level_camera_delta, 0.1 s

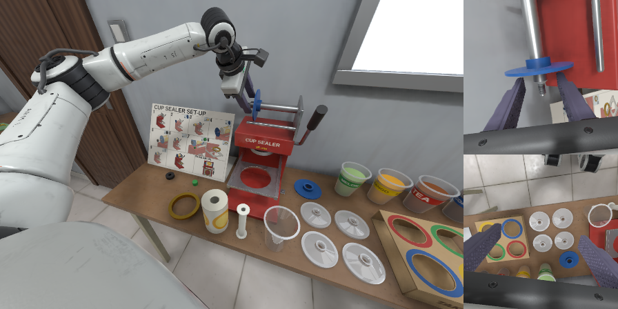R 333 84 91, 0 100 0, -83 0 56, 128. L 64 186 552, 36 76 55, -24 64 -73, 52. Base. Head 34 37. Camera 520, 0 60 80, 100 0 0

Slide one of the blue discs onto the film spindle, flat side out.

R500500499 L527504494500500499500
